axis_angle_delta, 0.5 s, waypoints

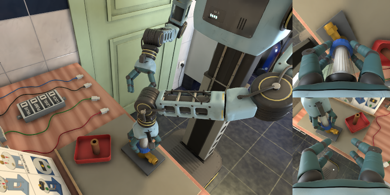R 387 -129 191, 60 36 -71, 51 -86 0, 46, tips 18 -31 131, 19 31 131, -19 31 131, -19 -31 131. L 480 20 84, 0 0 -100, 87 -48 0, 39, tips 19 28 131, 19 -28 131, -19 -28 131, -19 29 131. Base. Camera 763 298 688, -51 -52 -68, -75 66 7

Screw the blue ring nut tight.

right position: 0.0 0.0 0.0; index: 0.0 0.0 0.0; middle: 0.0 0.0 0.0; ring: 0.0 0.0 0.0
left position: 0.0 0.0 0.0; rotation: 0.00 0.01 -1.00 10.4; gripper: 4.2; thumb: 0.0 0.2 0.0; index: 0.0 -0.2 0.0; middle: 0.0 -0.2 0.0; ring: 0.0 0.2 0.0
base: 0.0 0.0 0.0
